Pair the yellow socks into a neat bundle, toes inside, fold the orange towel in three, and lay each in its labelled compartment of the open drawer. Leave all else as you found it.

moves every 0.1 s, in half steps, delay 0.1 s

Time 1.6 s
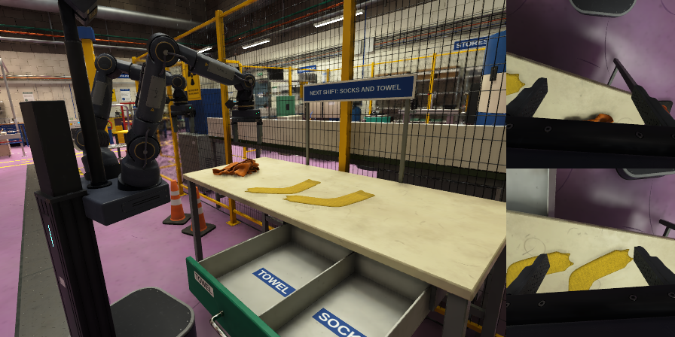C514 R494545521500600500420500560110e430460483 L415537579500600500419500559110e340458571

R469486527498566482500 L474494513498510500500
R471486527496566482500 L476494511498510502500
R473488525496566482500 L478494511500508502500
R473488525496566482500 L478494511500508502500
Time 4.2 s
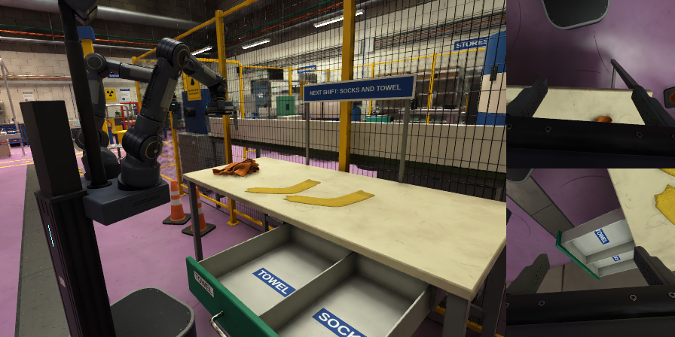C514 R467534545513588455596500528110e433461501 L396532591494600496441500581110e324456576

hold
R498498498
hold
B501498499
B506493497
B512485493
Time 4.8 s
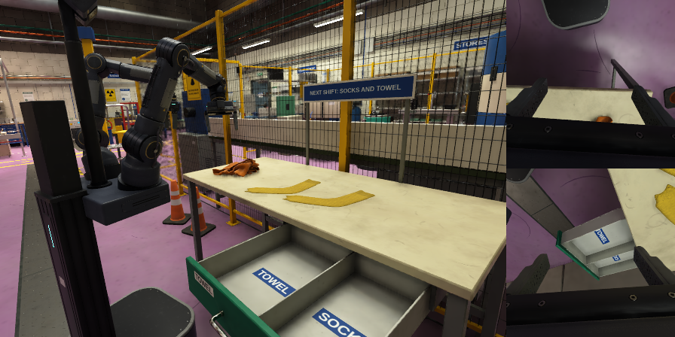C514 R467534545513588455596500528110e433461500 L396532591494600496441500581110e325456576

B519477489
L504500498 B524469485
B529463482
B534456479
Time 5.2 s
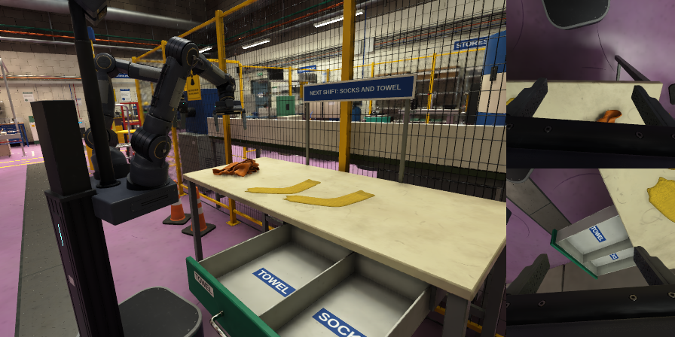C514 R479534542512588454597500525110e444461498 L409532591494600496443500582110e338456577

B537452477
B539449475
B542446473
B543445473
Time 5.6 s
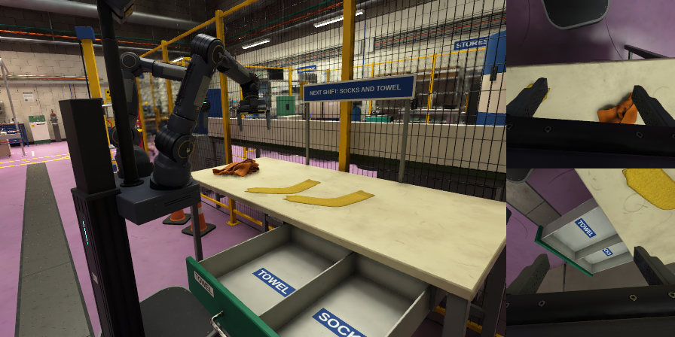C514 R506534533509588454598500518110e469461492 L439532587494600496449500586110e367456578

B544443473
B542445474
B539449475
B538451476
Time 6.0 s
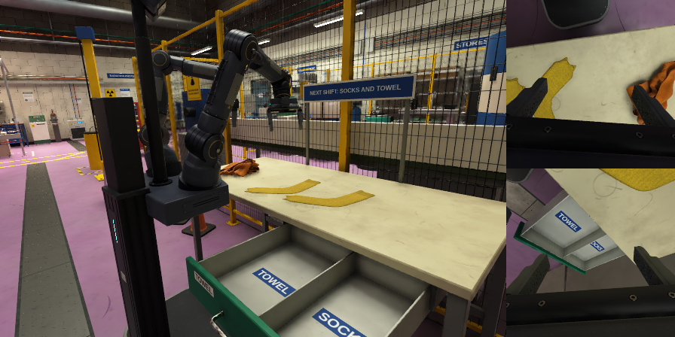C514 R538534521505588453599500510110e496461483 L475532580494600497456500590110e402456577

B534457479
B529463482
B524469485
B518477489
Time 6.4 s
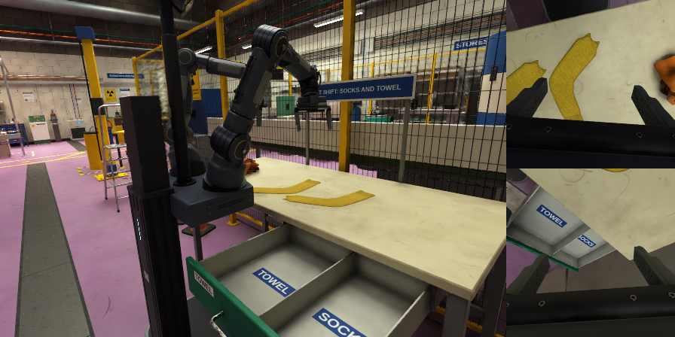C514 R562534509502588453600500504110e518461474 L503532572493600498462500592110e430456574

B513484492
B506492496
hold
hold
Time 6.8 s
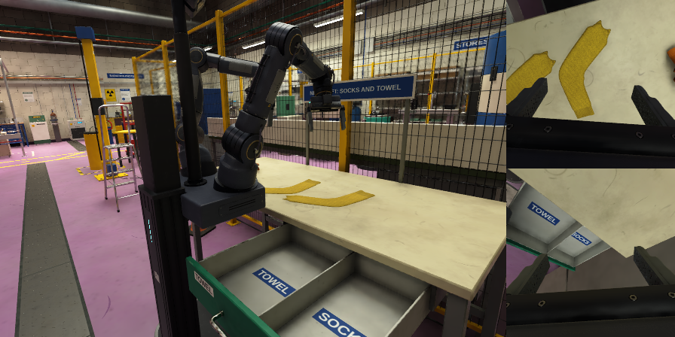C514 R571534504500588453600500501110e526461470 L514532568493600498464500593110e440456572

hold
hold
hold
hold
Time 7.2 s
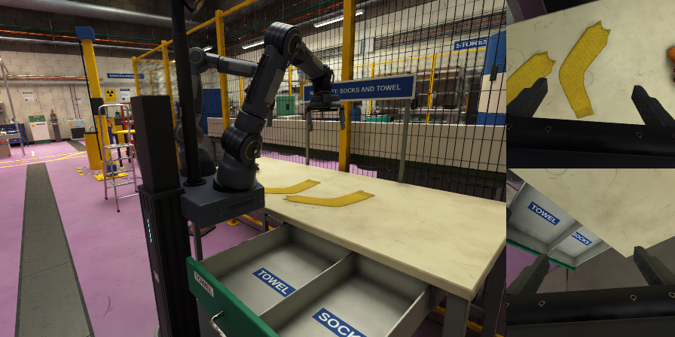C514 R570534504501588453600500501110e526461470 L513532568493600498464500593110e441456572

hold
R532536521508492504500 L513536478500486498500
R567572542518484506500 L527574457500472496500
R587592552522480509500 L537594447500466496500
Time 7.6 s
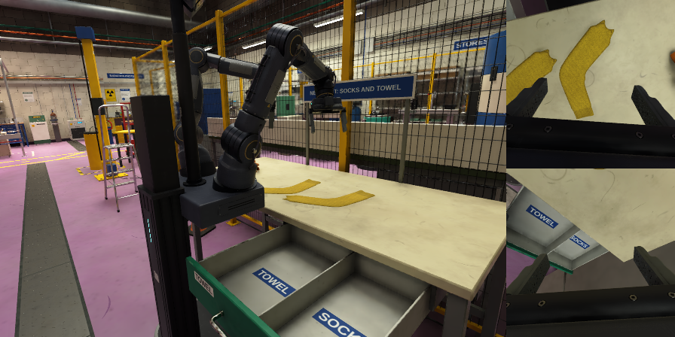C514 R575538507501590456600502505110e528462472 L515537565495600497458500591110e442456572

R585588552522480509500 L535590449500466494500
R581588552522478509500 L531588447500466494500
R581588552522478507500 L531588447500466494500
R583588552522478507500 L533590449498464494500
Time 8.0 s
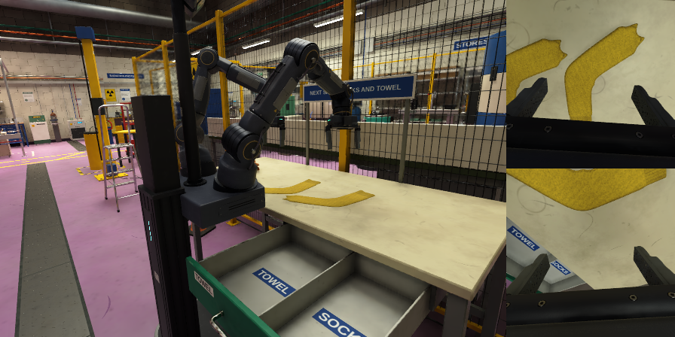C514 R593557518500596471598507520110e541470481 L523557554498600497437502578110e454459567

R585588554522480509500e575582530 L535590449498464494500
R583586554522480509500 L533588451500466494500
R583588552522480507500 L533590449500468494500
R581586552522478507500 L533588449500466494500
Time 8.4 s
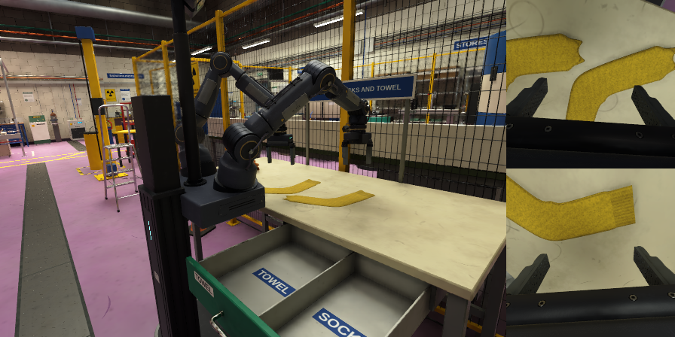C514 R611576528496599485593509535110e557487488 L530576543503600497419504559110e469464558

R575582550522480507500 L531582453500468494500
R545552531514488504500 L519550470500480496500
hold
L496498500
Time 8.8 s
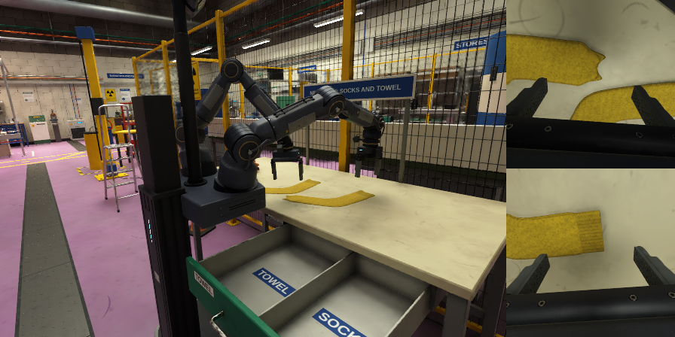C514 R624590536493600496588508547110e567507494 L536590535506600498410506543110e481472547

hold
hold
hold
R500520502500498498481 L498520500498500500481
